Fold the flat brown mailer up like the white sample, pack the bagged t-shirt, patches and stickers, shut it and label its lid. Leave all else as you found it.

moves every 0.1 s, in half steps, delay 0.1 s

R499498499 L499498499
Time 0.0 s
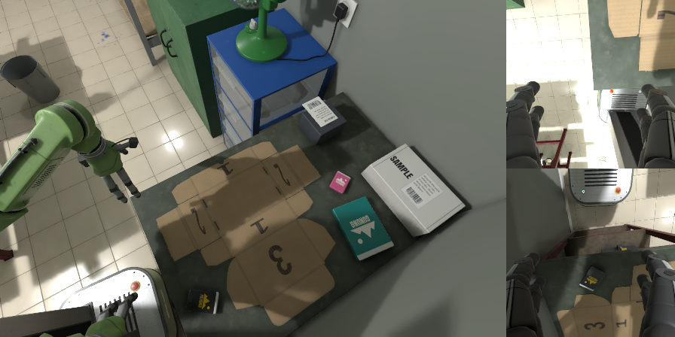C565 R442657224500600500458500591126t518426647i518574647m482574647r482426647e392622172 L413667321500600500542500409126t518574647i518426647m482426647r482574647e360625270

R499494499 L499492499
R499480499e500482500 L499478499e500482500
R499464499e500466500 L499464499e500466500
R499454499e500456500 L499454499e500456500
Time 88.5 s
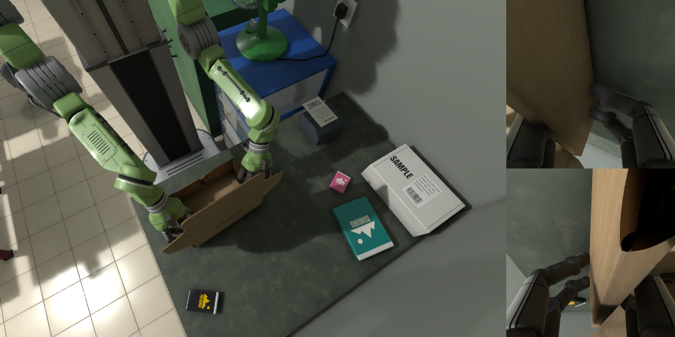C565 R456692284530589466579496561003t519494643i518514642m482513645r482493644e386616358 L507694319492583445584536541003t519505642i518486643m482487645r482507644e466626413

L497528503t500488495i500521491m500525487r500476487
L497532503t500493498i500513496m500517492r500484492
Lt500496500i500510498m500514494r500488495
Lt500498500i500507498m500511495r500491496
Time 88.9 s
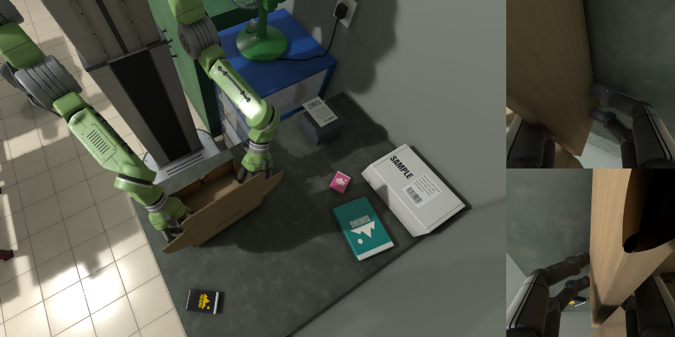C565 R456692284531589466579496561003t519494643i518514642m482513645r482493644e386616358 L507694319491582444584536540005t519505642i518484643m482485646r482506644e467626412

Lt500499501i500506499m500509496r500493497
Lt500500502i500505500m500508497r500495499
Lt500501502i500505500m500507497r500496499
Ri500488498m500471483 Li500505500m500505498r500497499
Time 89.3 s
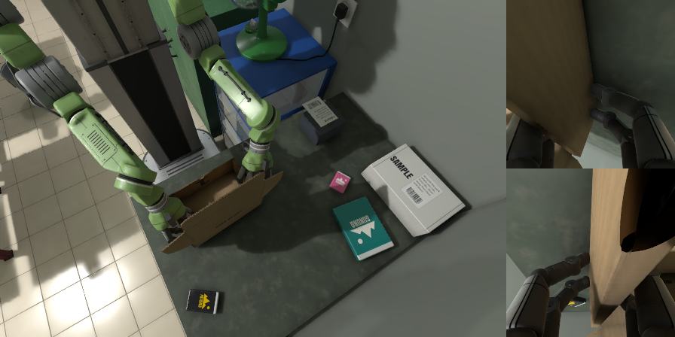C565 R456693284530589466579497561003t519494643i518514642m482513645r482493644e386616358 L507694319491582443584537540010t519506643i518480644m482485646r482507644e467626412

L497534503t500500501i500503499m500502499r500499499
L497538503t500499500i500503499m500501500r500499500
L496542504m500501500
L496544504t500509505i500498502m500500501r500505503
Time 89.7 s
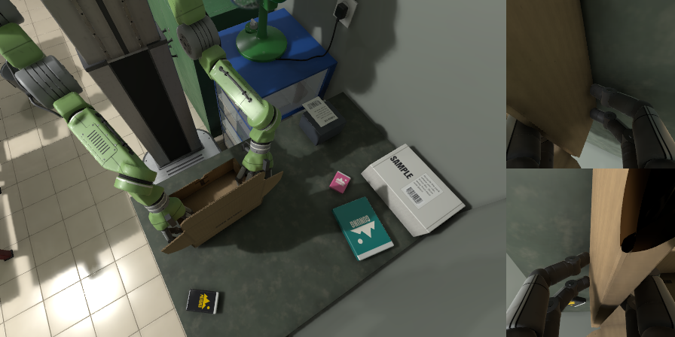C565 R456692284531589466579497561003t519494643i518514642m482513645r482493644e386616358 L508694319490581443584538539016t519505642i518473644m482483646r482507644e467626412

Lt500505504i500505501m500506498r500500501
L493542504t500504504i500510500m500509497r500497499
L493542504
hold
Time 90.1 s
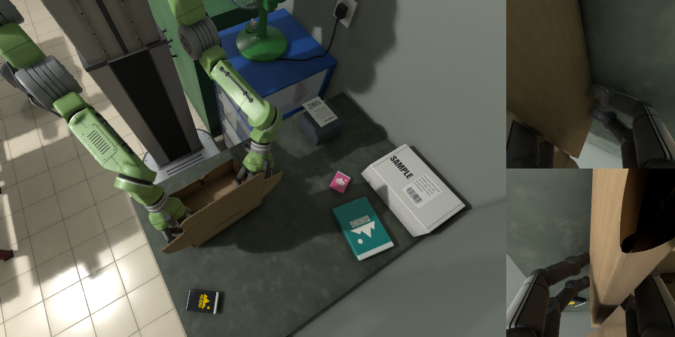C565 R456692284531589466579497561003t519494643i518514642m482513645r482493644e387616358 L508695319489581443584538539021t518504641i518467645m482483647r482507645e467627412

R503506497500502500500t500513492i500490499m500476487r500523486 L493540504t500504503i500510500m500506498r500498499
R501498499506498494500t500505497i500496500m500490496r500509495 L492528503496504496500t500501501i500504500m500502499r500499500
R500490500509496489500t500499500i500500501m500500501r500499500 L489514503501498490500t500501500i500499500m500499500r500501500
R497482500510494484500t500499500i500501500m500501500r500499500 L487498501503496486500i500497500m500499500r500502500
R497470500510494484500t500499500i500502500m500502500r500499500 L486482500506494483500t500503501i500496500m500498500r500503500
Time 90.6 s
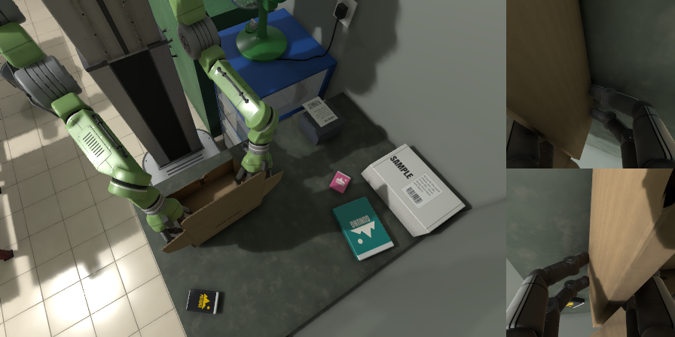C565 R456691284535589471577490563006t519492643i518515644m482514646r482491645e386616358 L508695319494584446585533542020t518504640i518468645m482482647r482507645e466627413

R499444501511500497500t500499499i500502499m500502499r500499499 L487466499507492482500t500503501i500496500m500497500r500503500
R499416501511504517500t500495500i500506500m500505500r500494500 L489456497507492482500t500507501i500494500m500494500r500507500
R499404499511506525500t500485502i500514502m500512500r500482501 L494434497517492489500t500520503i500489501m500489500r500520501
R493404496511506525500t500476502i500520503m500518500r500478501 L501410496528492497500t500526504i500484501m500485500r500525501e520490460
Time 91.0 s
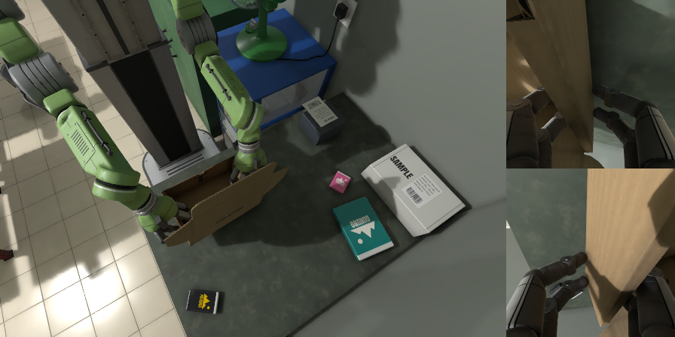C565 R456678284533592478578487561014t519488643i518518643m482518646r482488645e386612357 L506688319508588453585519548032t518511642i518463645m482478647r482513645e464625416

R477410491510506521500t500476502i500523502m500520500r500477501 L508400503533494502500t500526503i500481501m500482500r500525501
R459416490508504514500t500479502i500523502m500519501r500479501 L511400514534496503500t500522502i500481501m500481500r500522501
R443422491507504507500t500482501i500522501m500519501r500480501 L517414540533502504500t500520501i500481500m500480500r500520500
R435424491504504504500i500514500r500485500 L524426564530506504500t500519501i500482500m500481500r500520500
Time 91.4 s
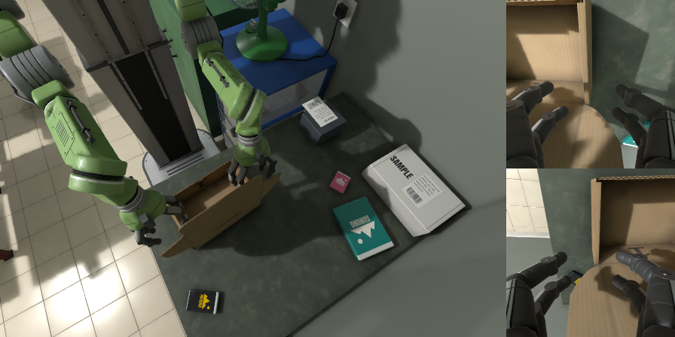C565 R450659282521596484581492558068t519460647i518544647m482540647r482462647e389604353 L508667321509596474583507555085t518542646i518441647m482458647r482541647e468622407

R435426491503504503500i500506500e489490500 L537438574525508506500t500519500m500481499r500519499
R435426491504504501500t500497500i500500499e494500494 L549442569523510506500t500517500m500481500r500519500e513482487
R436426490506504503500i500497500e497502489 L568446551518510504500t500515501m500482500r500518500
R438428489504504504500i500497500e499494484 L585450529514510503500m500488500e526482475
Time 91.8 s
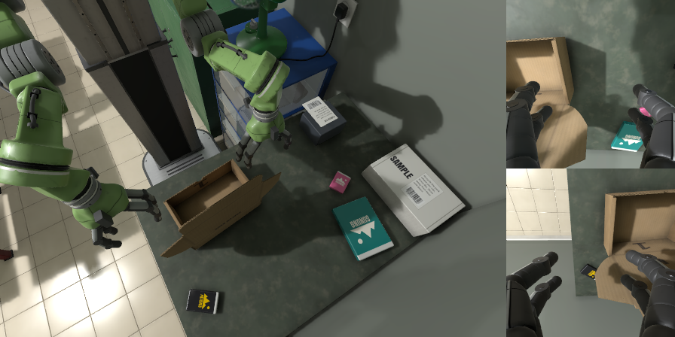C565 R436643280520597486583491556087t519450647i518553647m482550647r482450646e386601354 L516654336504599490587501550123t518565647i518426647m482435647r482565647e472616404

R439428487504504504500 L593454512508508503500t500507500
R438428489506504503500e497482480 L595460499504508501500t500503499
R434426490i500499500e500488475 L595460490500508497500e565466455
R436430490503504503500e499478476 L592464482497506497500e564468459
